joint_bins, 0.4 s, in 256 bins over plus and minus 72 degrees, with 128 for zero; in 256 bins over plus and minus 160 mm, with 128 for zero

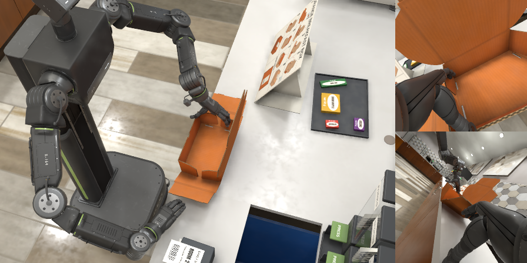R joints 27 59 -48 69 145 -64 -107, 472 -308 927, 16 50 -85, 25 82 52, 81, tips 11 -15 101, 17 89 104, 3 90 105, -11 90 102, -24 88 86. L joints 48 40 -72 110 31 -71 80, 492 83 948, -8 -25 -97, -99 -10 11, 81, tips 14 31 88, 18 -110 90, 3 -111 91, -11 -111 88, -26 -105 70. Torso joints 839. Base. Camera 789 -848 2323, -20 53 -83, 95 30 -3

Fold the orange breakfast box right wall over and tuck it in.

135 129 127 140 121 129 140 255 128 128 128 128 128 128 128 128 128 128 128 128 128 128 128 128 128 128 129 128 128 128 255 128 128 128 128 128 128 129 129 128 128 128 127 128 128 128 128 128 128 128
